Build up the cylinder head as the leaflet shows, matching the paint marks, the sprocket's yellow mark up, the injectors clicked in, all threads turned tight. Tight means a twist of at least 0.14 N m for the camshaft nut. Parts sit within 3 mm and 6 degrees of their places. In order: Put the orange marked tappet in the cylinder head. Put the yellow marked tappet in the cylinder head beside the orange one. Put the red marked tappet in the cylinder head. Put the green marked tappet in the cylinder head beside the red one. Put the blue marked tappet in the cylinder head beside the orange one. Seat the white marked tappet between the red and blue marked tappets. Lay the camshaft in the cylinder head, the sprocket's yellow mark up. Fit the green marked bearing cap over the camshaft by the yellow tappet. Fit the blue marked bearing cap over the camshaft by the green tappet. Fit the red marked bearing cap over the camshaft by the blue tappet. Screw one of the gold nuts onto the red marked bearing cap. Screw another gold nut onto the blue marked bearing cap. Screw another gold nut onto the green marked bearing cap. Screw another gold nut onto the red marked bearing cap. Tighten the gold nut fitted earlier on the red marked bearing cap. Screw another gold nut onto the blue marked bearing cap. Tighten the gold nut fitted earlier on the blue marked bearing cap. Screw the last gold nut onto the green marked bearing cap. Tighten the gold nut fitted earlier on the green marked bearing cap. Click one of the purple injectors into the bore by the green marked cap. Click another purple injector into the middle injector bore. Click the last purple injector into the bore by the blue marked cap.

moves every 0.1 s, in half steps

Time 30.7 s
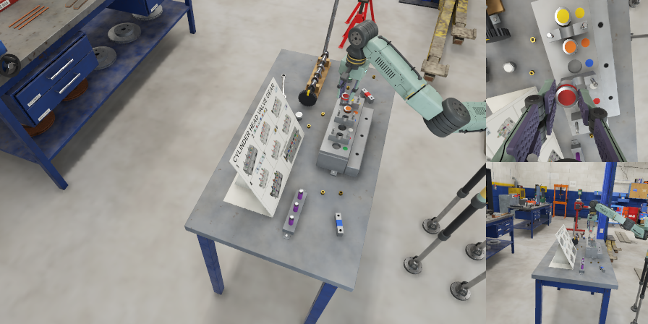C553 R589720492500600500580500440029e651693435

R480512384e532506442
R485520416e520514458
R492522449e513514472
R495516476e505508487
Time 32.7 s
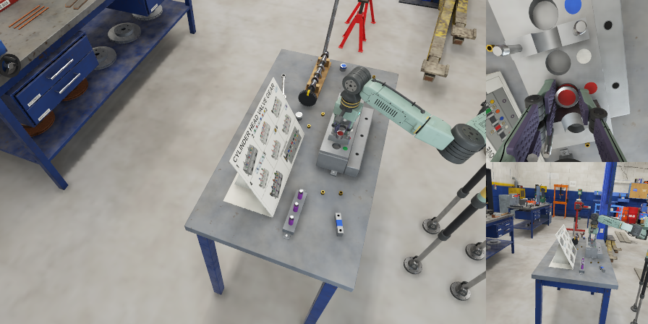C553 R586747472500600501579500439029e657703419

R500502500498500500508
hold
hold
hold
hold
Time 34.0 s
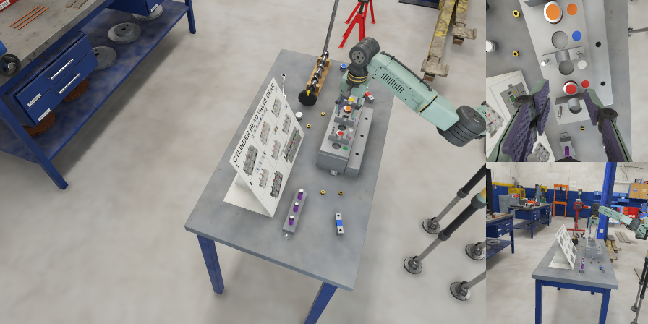C553 R589725482500600500582500443046e656692428

R538502618500484500500e480482549
R540508618500484500500e477486552
R539514620500484500500e474492556
R537522620502484500500e474496560
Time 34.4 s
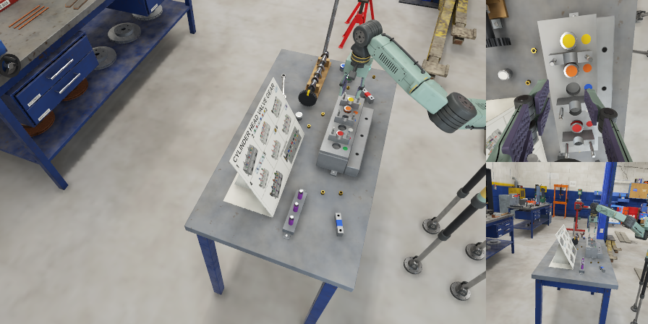C553 R596725504500600500588500452046e651689439

R538530618502484500500e475500564
R538536616502484500500e474504568
R538540616502484500500e475506572
R536542615502484500500e478506575
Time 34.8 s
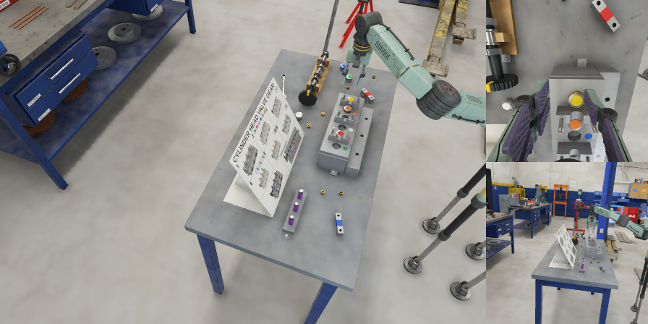C553 R604732529500600500593500463046e645689453

R534544615500484500500e481510582
R535544611500484500500e482514584
R537544612502484500500e486516587
R535544611502484500500e491520588
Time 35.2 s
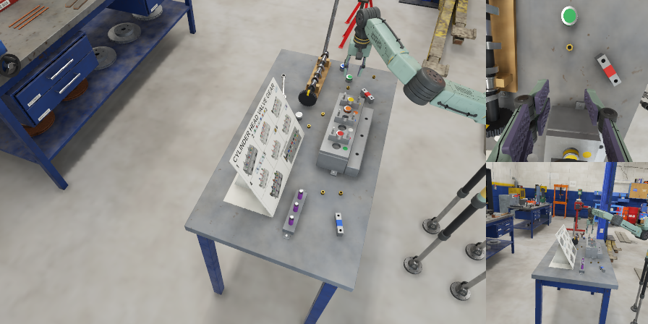C553 R612742554500600499597500475046e641692472

R534548609502484500500e497522592
R533552604502486500500e500526588
R525548576502490500500e501522564
R516540547502494500500
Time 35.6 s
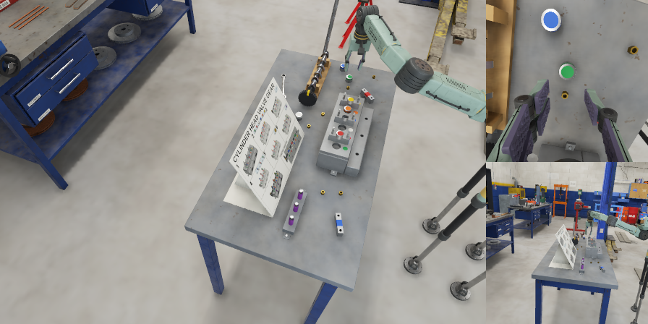C553 R619752577500600499599500485046e641696491

R504522519
R501510506
hold
hold
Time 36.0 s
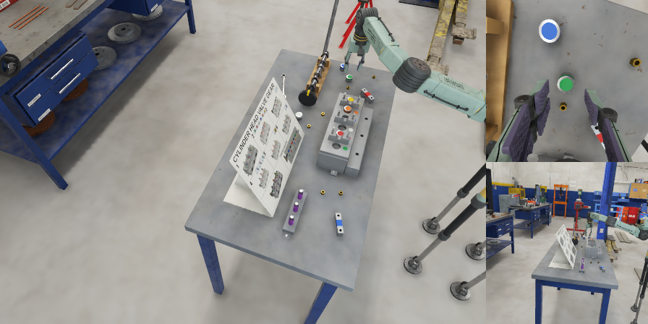C553 R620756581500600500599500487046e641698493

hold
hold
R499514498
R499530498
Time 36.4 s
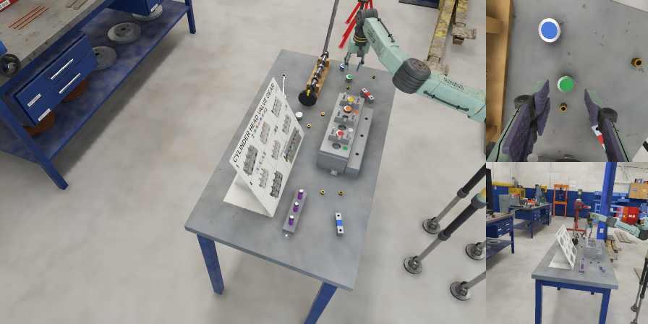C553 R620758580500600500599500487046e641699492

R498540500
R500540500
R500536500
R500530500500500500476e498508500
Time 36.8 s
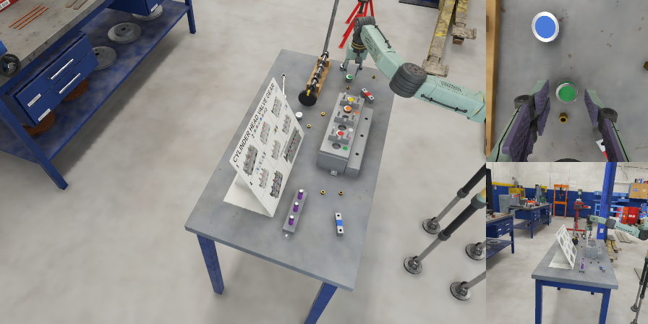C553 R620766580500600500599500487046e639703492

R500520500
R500508500
hold
hold
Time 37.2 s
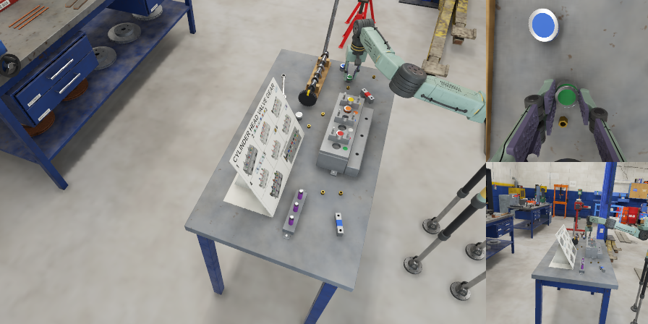C553 R620768580500600500599500487029e639703492

hold
R500488500
R500474500
R500462500500500500490
